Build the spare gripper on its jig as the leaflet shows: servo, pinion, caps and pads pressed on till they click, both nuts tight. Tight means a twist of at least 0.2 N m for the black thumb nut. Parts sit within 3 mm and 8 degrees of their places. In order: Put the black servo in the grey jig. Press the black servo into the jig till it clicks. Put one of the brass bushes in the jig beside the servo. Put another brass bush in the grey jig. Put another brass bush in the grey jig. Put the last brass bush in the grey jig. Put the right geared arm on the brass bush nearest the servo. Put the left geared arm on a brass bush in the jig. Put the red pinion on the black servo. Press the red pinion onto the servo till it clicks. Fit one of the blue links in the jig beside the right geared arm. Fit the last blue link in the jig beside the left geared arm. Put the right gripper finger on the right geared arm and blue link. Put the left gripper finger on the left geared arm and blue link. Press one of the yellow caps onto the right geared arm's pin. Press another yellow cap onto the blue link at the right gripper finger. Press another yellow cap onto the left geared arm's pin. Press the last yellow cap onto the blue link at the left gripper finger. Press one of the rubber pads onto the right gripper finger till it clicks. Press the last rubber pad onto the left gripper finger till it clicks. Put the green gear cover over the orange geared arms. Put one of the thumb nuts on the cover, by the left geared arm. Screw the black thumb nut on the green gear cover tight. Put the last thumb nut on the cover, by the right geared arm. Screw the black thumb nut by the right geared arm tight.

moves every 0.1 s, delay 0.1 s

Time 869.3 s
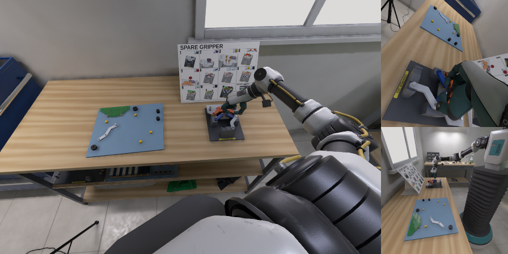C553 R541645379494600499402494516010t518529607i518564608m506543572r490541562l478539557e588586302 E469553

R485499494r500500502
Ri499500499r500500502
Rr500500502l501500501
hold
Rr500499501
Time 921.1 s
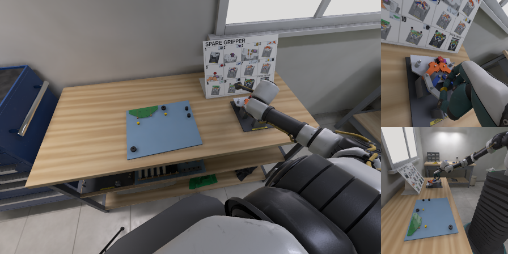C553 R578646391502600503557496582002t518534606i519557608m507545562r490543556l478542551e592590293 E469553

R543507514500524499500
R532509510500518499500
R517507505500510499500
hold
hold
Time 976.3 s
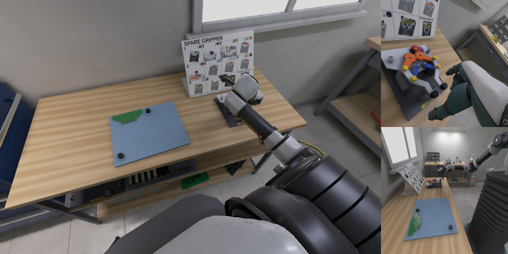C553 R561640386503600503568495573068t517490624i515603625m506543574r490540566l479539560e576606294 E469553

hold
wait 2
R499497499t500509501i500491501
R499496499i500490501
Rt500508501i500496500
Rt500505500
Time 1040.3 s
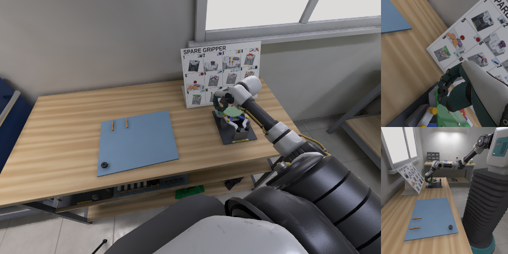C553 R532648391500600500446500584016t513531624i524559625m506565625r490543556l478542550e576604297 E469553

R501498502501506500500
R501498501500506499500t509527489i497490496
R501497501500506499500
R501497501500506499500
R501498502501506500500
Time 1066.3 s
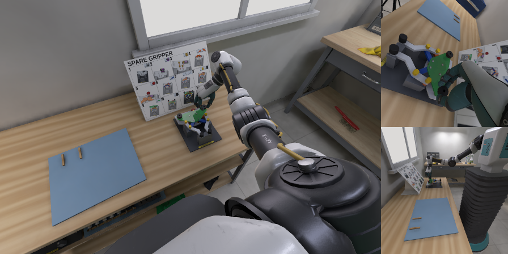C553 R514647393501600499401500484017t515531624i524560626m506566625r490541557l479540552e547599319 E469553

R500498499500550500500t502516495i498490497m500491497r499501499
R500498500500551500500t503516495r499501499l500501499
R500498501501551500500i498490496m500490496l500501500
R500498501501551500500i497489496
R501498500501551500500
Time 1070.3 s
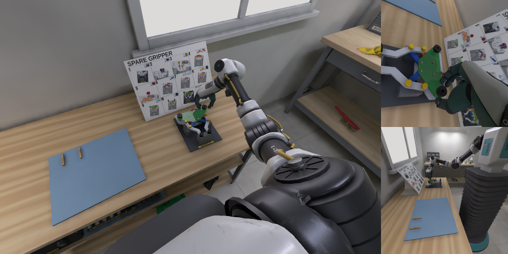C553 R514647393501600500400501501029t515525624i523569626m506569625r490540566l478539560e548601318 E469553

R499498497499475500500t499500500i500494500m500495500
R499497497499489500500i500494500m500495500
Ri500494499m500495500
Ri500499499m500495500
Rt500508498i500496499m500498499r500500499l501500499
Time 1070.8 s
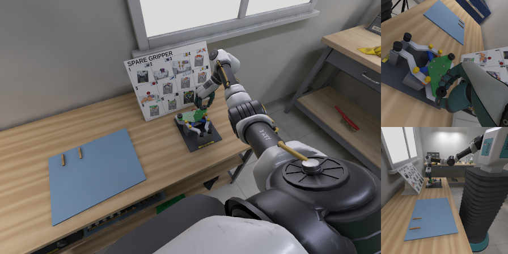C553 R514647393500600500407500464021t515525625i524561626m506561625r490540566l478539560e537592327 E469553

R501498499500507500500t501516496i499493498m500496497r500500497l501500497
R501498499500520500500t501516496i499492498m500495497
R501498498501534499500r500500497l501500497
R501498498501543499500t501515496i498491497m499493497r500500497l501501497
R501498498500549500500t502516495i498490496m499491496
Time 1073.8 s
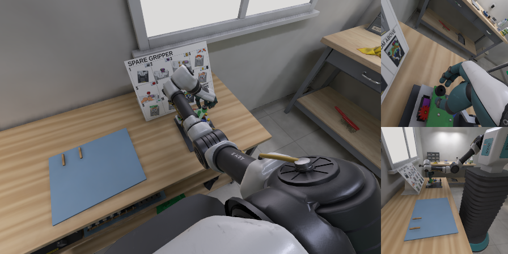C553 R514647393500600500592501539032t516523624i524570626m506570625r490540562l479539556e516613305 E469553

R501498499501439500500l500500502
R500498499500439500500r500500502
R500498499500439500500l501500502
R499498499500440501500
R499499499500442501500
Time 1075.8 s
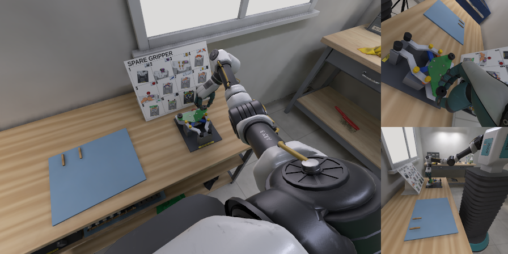C553 R514647393500600500407500464021t515526625i524562626m506562626r490541566l479539559e538592326 E469553

R501498499500510499500t501518495i499491498m500495497
R501498499500524499500t501514497i499492498r500500497l501500497
R501498498500538500500r500500497l501501497
R501498498500545500500t502515496i498491497m500492497
R501499498500549500500t503517495i497489496m500491496r500500497l500500498
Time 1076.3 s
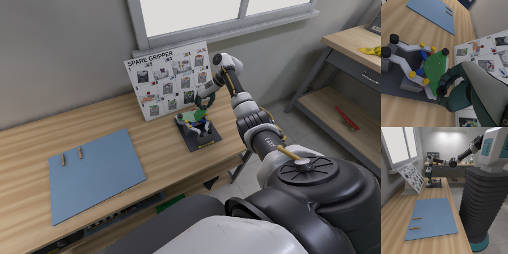C553 R514647393501600500400501500018t514530624i525562626m506563625r490540562l479540556e550602316 E469553

R500499498501551500500m499490496r500500497l500500498
R500499498501551500500m499490496l500500498
R500499498501551500500t504517495r500501497l500501498
R501499499500552500500
R501499499500553500500
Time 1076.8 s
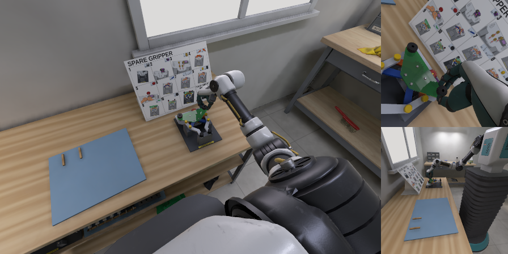C553 R514647393500600499429500571017t514530624i524562626m506563625r490541558l479540553e557611303 E469553

R501499499500556499500r500501499l500501499
R501499498500558499500
R501499498500560499500
R501499498500561498500i498488496r499501499
R500499498500562498500
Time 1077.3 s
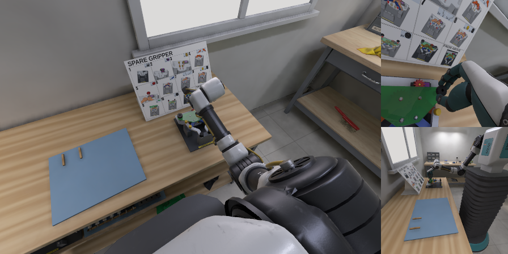C553 R514648393498600500529501596017t517530624i524562626m506562625r490542557l478541551e531620297 E469553

R500499498499561498500
R500498498499561499500
R500498498500559499500
R500498498500554499500t500518494m500493497
R500498498500549499500t500515495i498491497m500494497
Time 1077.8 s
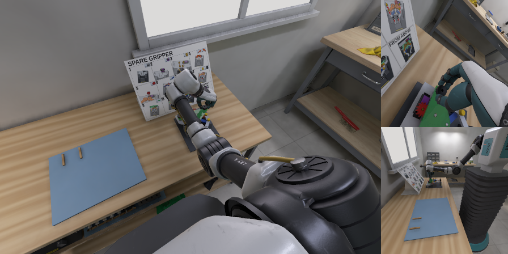C553 R515648393499600500595501531017t517529625i524562626m506561625r489543556l478541551e514610308 E469553

R500498498500543500500t500506499i499497499m500498499
R500498498500537500500t501499500i500501500m500501500
R500497498500517500500t501497500i500504500m500503500
R500497498500492500500t501496500i500505500m500504500
R500497498500472500500t500495500i500508500m500507500r500499504l500499503
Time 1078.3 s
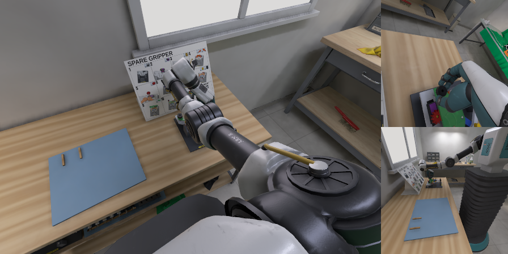C553 R515647393500600500594500466022t516527625i524563626m506564625r489543556l478541551e506591323 E469553

R500497498500459500500t499497500i500505500m500505500
R500496498500452500500t499499500r501497505l501497504
R500498498500446500500r500499505l501499504
R500498499501442500500r500499505l501499504
R500499499501440500500r500501503
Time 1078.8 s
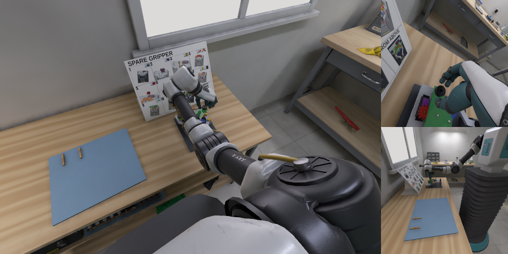C553 R515647393500600500594500535032t515523625i524570626m506570625r490540562l479539556e514610308 E469553

R500498499500440500500r500500502l500500502
R500498499500439500500
R500498499500439501500
R500498499500440501500
R499498499500442501500
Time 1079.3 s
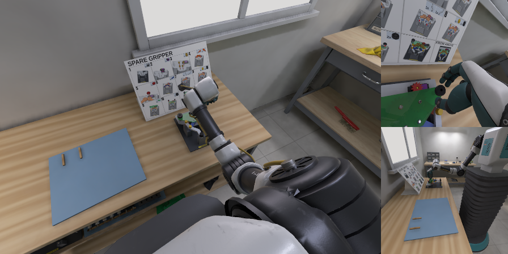C553 R515647393501600499515501599032t515523625i524570626m506570625r490540566l478539559e537620296 E469553

R499498499500444501500
R499498499500447502500
R500498499500448502500
R500498500499449502500
R500498500499450501500
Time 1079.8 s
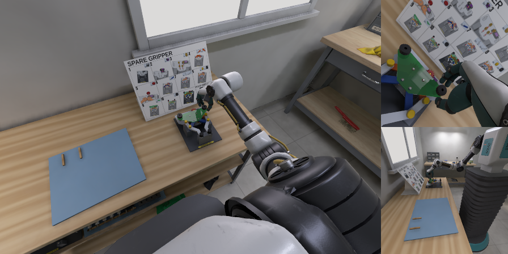C553 R514647393501600500428501569032t515523625i524570626m506570625r490540566l478539559e557611303 E469553

R499498500499450501500
R499498500499450501500t500502500i500498500
R498498500500453501500t500506500i500494500m500496501
R499499499500459501500
R499499497500471500500t500505500i500494500m500495500
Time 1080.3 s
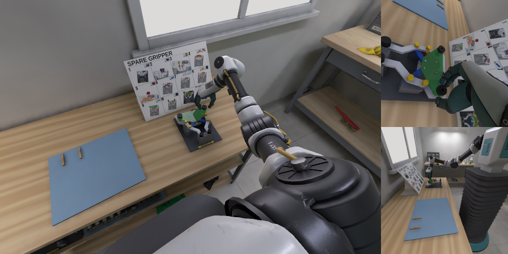C553 R514647394500600500401500490028t515525625i524568626m506569625r490540566l478539559e545598320 E469553

R499498497500485500500t500505500i500499500m500494500
Rt499500500m500494500
Rt500502499i500497499m500499499
Rt500510497i499493498m500497497r500500499l501500499
R500498498500503499500t501513496i499493498m500496497r500500497l501500497
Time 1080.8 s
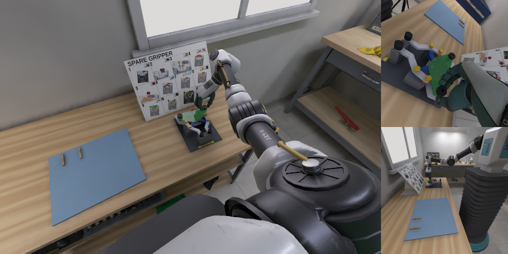C553 R514648393500600500407500464021t515528625i524564626m506564626r490540566l478539559e537592327 E469553

R500498498500515500500t501514496i499493498m500494498
R501498498500528500500t501514496i499493498r500500497l501500497
R501498498500540500500m500494498r500500497l501501498
R500498498500547500500t502515496i498492498m500492497l501501498
R500498498500550500500t503516495i498491497m500491496r500500497l500500498
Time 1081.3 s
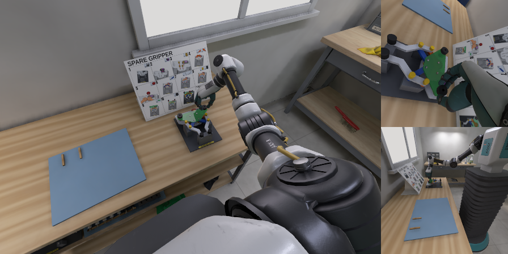C553 R514648393501600500400501497018t514530624i524563625m506564625r490540562l479539555e548600318 E469553

R500498498500551500500t504518495i498490497m500490496l500500498
R499498498501551500500r500501497l500500498
R499498498501551500500l500501498
R500498499501552500500i498490497m499490496r500501498
R500498499500554499500
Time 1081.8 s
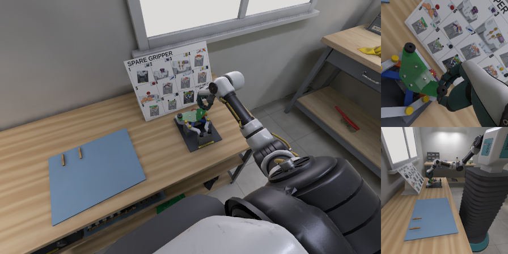C553 R514648393499600499441500580018t514531624i524563625m507564625r490541558l479540552e555614299 E469553

R500498499500556499500
R500498499500558499500i498489496r499501499l500501499
R501498499500561499500
R501498499500562498500
R500498499500562498500r500502499
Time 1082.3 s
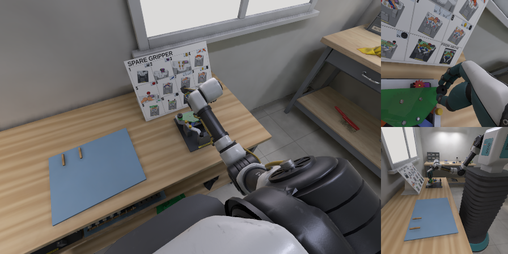C553 R514648393498600500525501597017t516531624i524563625m506563625r490542556l478541551e535620296 E469553

R500498498499560498500
R500498498499561499500
R500498498500557499500
R500498498500553499500
R501498498500548499500t501513496i498493498m500495498
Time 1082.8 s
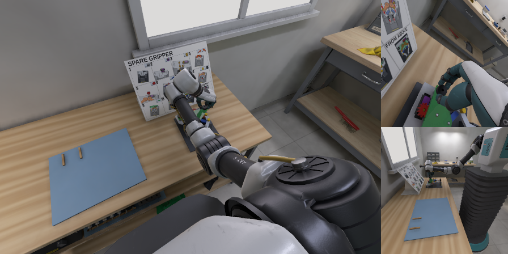C553 R515648393499600500596501526017t516530625i524563625m506562625r490543556l478542551e513609309 E469553

R501498498500541500500t500503500i500499500m500499500
R501497498500532500500t500499500i500502500m500502500
R500497498500510500500t501497500i500504500m500504500
R500497498500486500500t501495499i500507500m500506500r500499501l500500501
R500497498500467500500t500495499r500498504l500499503
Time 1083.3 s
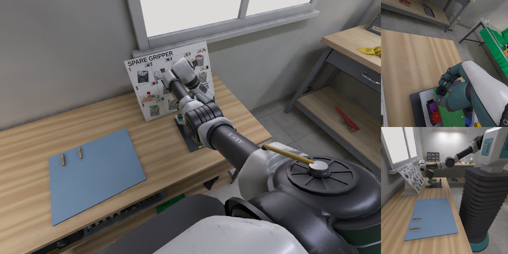C553 R515648393500600500596500470024t516526625i524565625m506565625r490543556l478541551e507595320 E469553

R500496498500457500500t499497499i500503500l501497504
R499497498500450500500i499501500r500498506l501498505
R499498498500444500500t499501500r500500504l500499503
R500498499501441500500r500500504l500500502
R501499499501439500500r500500502l501500502
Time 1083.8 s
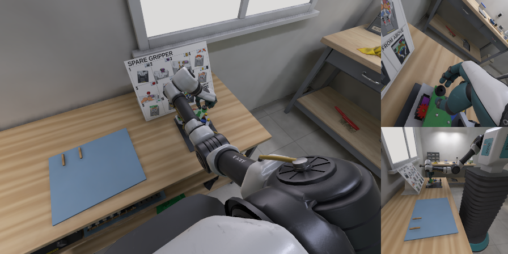C553 R514647393500600500587500550031t515523624i524570625m506569625r490541562l478539556e519615303 E469553

R500498499500439500500r500500502l501500502
R500498499500439500500r500500502
R499498499500439501500l500500502
R499499499500440501500r500499501
R499498499500442501500
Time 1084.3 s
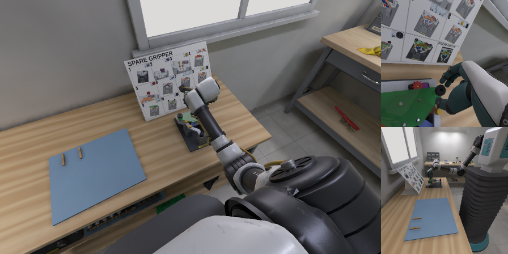C553 R515647393501600499509501600031t515524624i523570625m506569625r490541565l479539559e539620296 E469553

R499498499500445502500
R500498499500448502500
R500498500499450501500
R500497500499450501500
R499497500499450501500
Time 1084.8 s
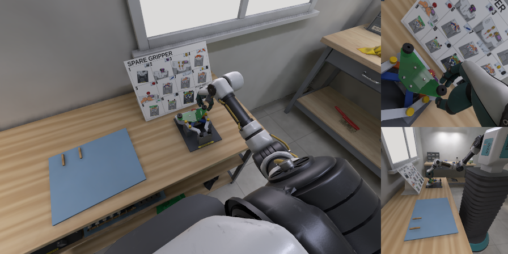C553 R514647393501600500424501565031t515524624i523570625m506569625r490540566l479539560e557610304 E469553

R500498500499450501500
R499499500499450501500t500504500i500496500m501496500
R499499499499454501500
R498499498500461501500t500504500i500495500m500495500
R499498497500475501500t500504500i500495500m500495500
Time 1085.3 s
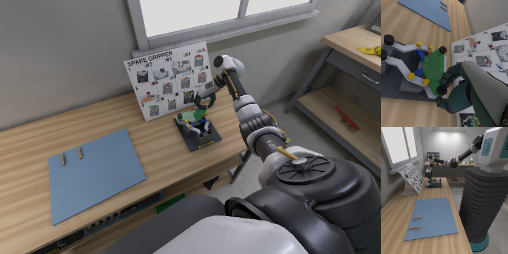C553 R514648393501600500401501486025t515527624i523567625m507566625r490540566l479539560e544598321 E469553

R500498497500489500500i500495500m500501500
Rt500499500i500495500
Rt500505499i500498499m500496499
R500498498t501511497i499495498m500492498r500500497l501500498
R500498499500506500500t501509498i499497499m500494499
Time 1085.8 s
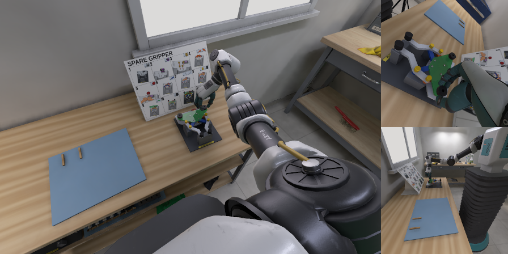C553 R514648393500600500407500464021t515528624i524563626m507565625r490540566l479539560e537592327 E469553

R500498499500519500500t501509498i499496499m499495498r500500497l501500497
R501498498500532499500t501511497i499495498m499494498r500500497l501500497
R500498498500543499500t501513496i499493497m499493497r500500497
R500498498500549500500t501514496i499492498m500492497r500500497l500500498
R500498498501551501500t502515495m500491496r500500497l500500498
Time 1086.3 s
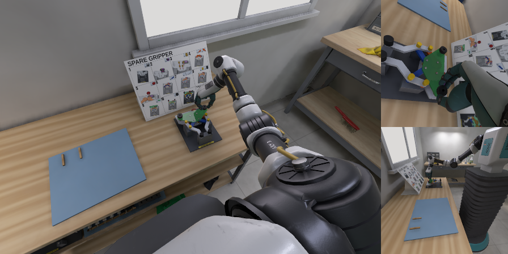C553 R514648393501600499400501502019t515530624i524563625m506564625r490540561l480539556e549601318 E469553

R500498498501551500500t502516495i498491497m500490496l500500498
R499498498501551500500r500501498l500501498
R499498499501551500500r500501498
R500498499500552500500
R500498499500555500500t503515495r499501499l500501499
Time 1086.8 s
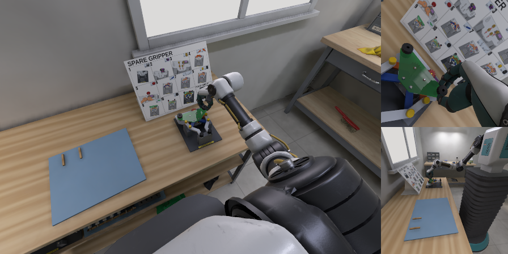C553 R514648393500600499437500578018t514530624i523563625m506564625r490540558l479540553e556612301 E469553

R500498499500557499500
R500498498500559499500
R501498498500560498500r500502499l500501499
R501498498500561498500
R500498498500562498500
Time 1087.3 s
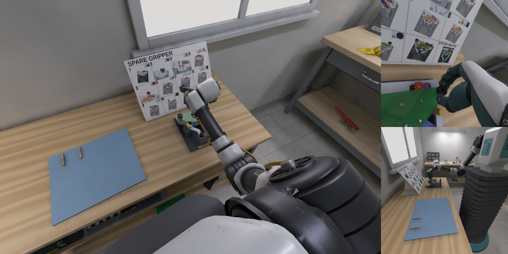C553 R514648393498600500531501595018t516530624i523563625m506563625r490542557l478541552e534620296 E469553

R500498498500561499500
R500498498500560499500t500514496i499492498m500492497
R500498498500556499500t500516496i499491498
R500498498499552499500t500517495i499492498
R500498498499545500500t500509498i499496499m499496499
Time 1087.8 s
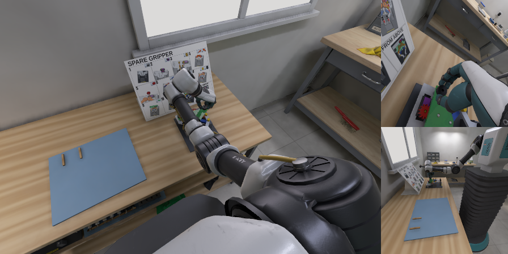C553 R515648393500600501599500512018t516529624i524562625m507563625r490543556l478542551e510603314 E469553

R500498498500538500500t501500500i500501500m499500500
R500497497500527500500t501498500i500503500m500502500
R500497497500503500500t501496500i500505500m500504500
R500496498500481500500
R500497498500465500500
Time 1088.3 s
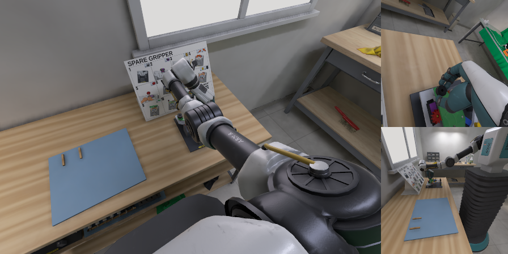C553 R515648393500600500595500468024t516527624i524565625m506565625r490543556l478542551e506591322 E469553

R500496499501457501500t500499500i500502500m500503500r500498503l500499501
R500498498500451500500t499499500r500498507l501498505
R500498498501446500500l500499504
R500498499500441500500i500501500r500500503l500499503
R500498499500440500500r500500502l501498503
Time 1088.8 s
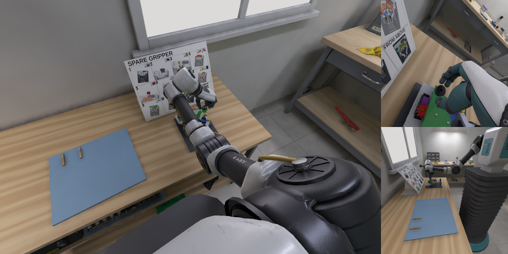C553 R515647393500600500586500552030t515524624i524569625m506570625r490541562l478540555e519615303 E469553

R500498499501439500500r500500502l501499503
R500499499501439501500r500499503
R500498499500439501500r500500502
R499498499500441501500l500500502
R499498499500443501500r500500501
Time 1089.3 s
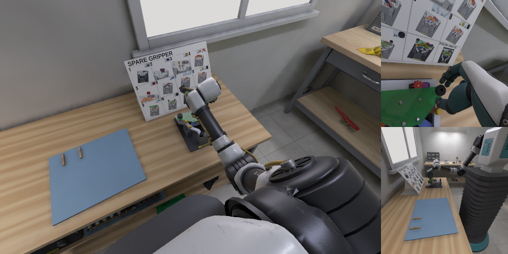C553 R515647393501600499507501600030t515524624i524569625m506570625r490540565l479539558e539620296 E469553

R499498499500445501500
R499498499500447502500
R499498500499449502500
R500498500499449501500
R500497500499449501500
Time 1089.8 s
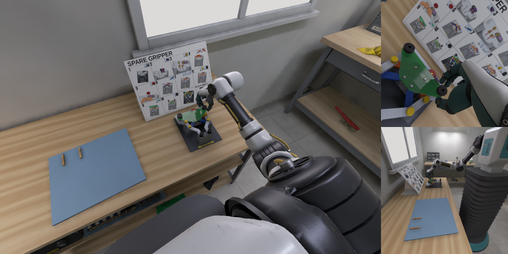C553 R514647393501600500423501564030t515524624i524569625m506570625r490540566l479539560e557610304 E469553

R500498500499450501500
R499498500499451501500t500504500i500495500m500495500
R498499499500455501500
R498499498500462501500t500504500i500495500m500495500
R499499497500476500500t500504500i500495500m500495500
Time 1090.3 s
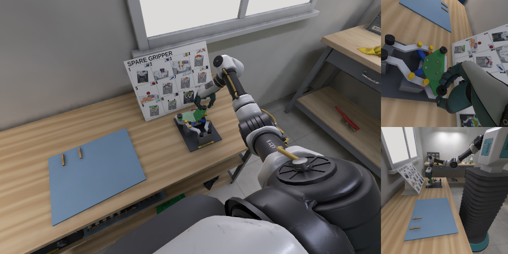C553 R514648393500600500401500485024t515527624i524566625m506566625r490540566l479539560e544597321 E469553

R500497497500490500500t500499500i500495500m500495500
Ri500497500m500500499
R501498498t500507498i499498499m500497498r500500499l500500499
Rt501516496i499495498m500494497r500500497l501500497
Rt501517495i499493497m500492497
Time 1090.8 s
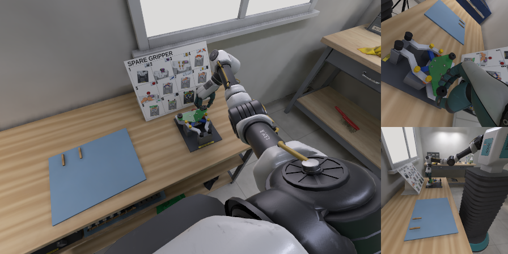C553 R514648393500600500407500464020t516528624i524563626m506563625r490540566l478539559e537592327 E469553

R500498499500507500500t500512497i499494498m500493497r500500497l501501497
R500498499500520499500r500500497l501501497
R500498498500534499500r500500497
R501498498500544500500t501513496i498493498m499492497r500500497l500500498
R501498498501549501500t502515496i498492498m499491497r500500497l500500498
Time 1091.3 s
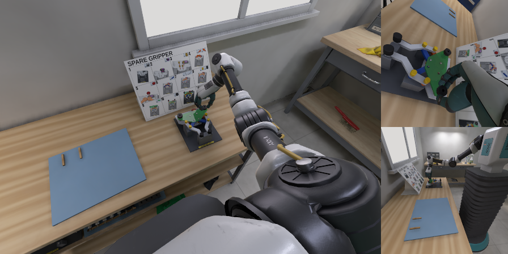C553 R514648393501600500401501487019t515529624i524562625m507564625r490540561l479540555e545598321 E469553

R500498498501551500500t503517495i498491497m499490496l500500498
R500498499500551500500t502516495r500501498l500501498
R500498499500551500500m500489496
R500498499501551500500r500501498
R500498499501552499500
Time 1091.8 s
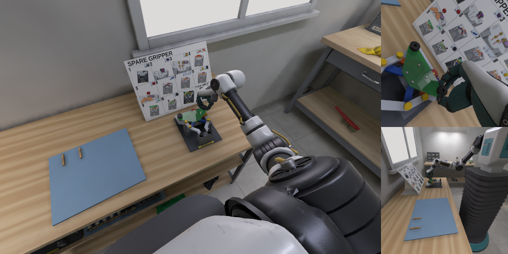C553 R514648393500600499426501567018t515530624i524563625m506564625r490541558l479540552e557610304 E469553

R500498499500554499500r499501499l500501499
R500498499500557499500
R501498499500559499500
R501498498500560499500r500502499
R501498498500561499500
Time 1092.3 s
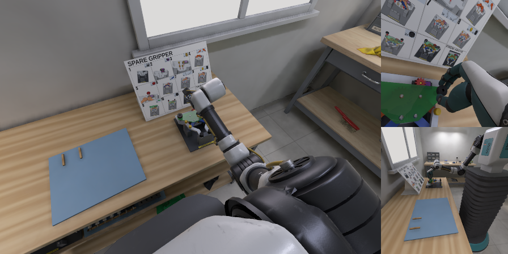C553 R514648393499600499512501599018t516530624i524563625m506563625r490542556l478541551e538620296 E469553

R501498498500561498500
R501498498500561498500
R500498498500560499500
R500498498500556499500
R500498498499551500500m500492497
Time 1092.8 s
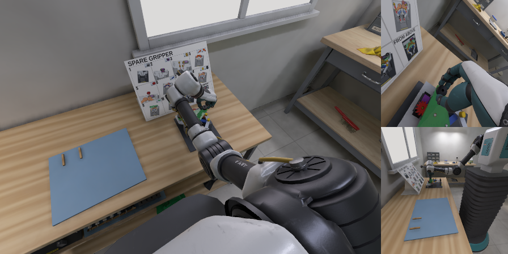C553 R515648393500600501596500528018t516529624i524562625m506562625r490543556l478542551e512607310 E469553

R500498498499545500500t500508498i499496499m500496498
R500498498500538500500t501500500i500501500m499500500
R500497497500525500500t502498500i500503500m500502500
R500497497500502500500t503496500i500505500m500504500
R500496498500482500500t502496500i500504500m500504500
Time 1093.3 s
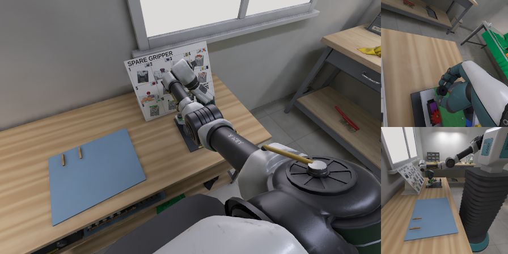C553 R514648393500600500594500466022t515527624i524565625m506564625r490543556l478542551e506592322 E469553

R500497498500467500500
R500496499501457500500t499499500i500502500m500503500r500499502l500499501
R500498498500450500500i500502500r500498506l500498505
R500498498500445500500r500498504l500499504
R500498499500441500500r500497504l500500504
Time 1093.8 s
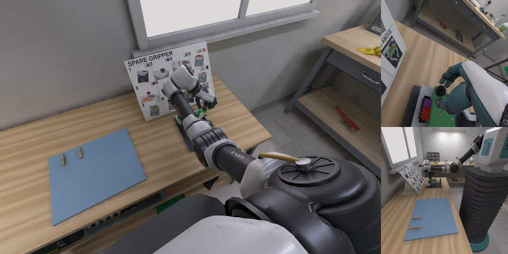C553 R514647393500600500595500533030t515524624i524569625m506569625r490542559l478540554e515612306 E469553

R501499499501438500500r500498504l501499504
R500498499501438501500l501499504
R500498499500438501500
R499498499500439501500r500500502
R499498499500441501500r500501501
